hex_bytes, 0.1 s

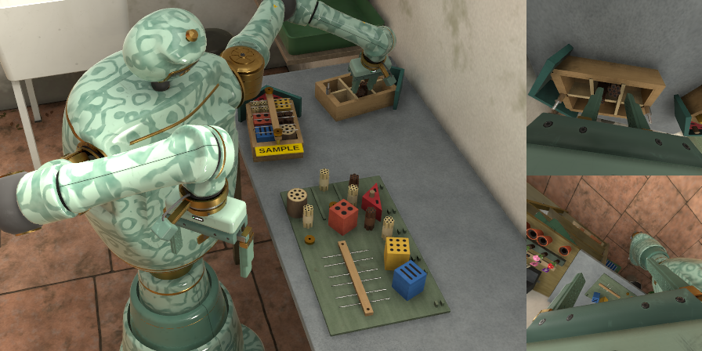R -96 806 711, 0 100 1, -91 -1 41, 110. L 272 1171 1689, -11 94 33, -95 0 -32, 39. Base. Camera 1262, -1 67 74, 100 2 0

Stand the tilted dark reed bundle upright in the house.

8008008008008008000007FB8018477FC80D7F2A52800800800
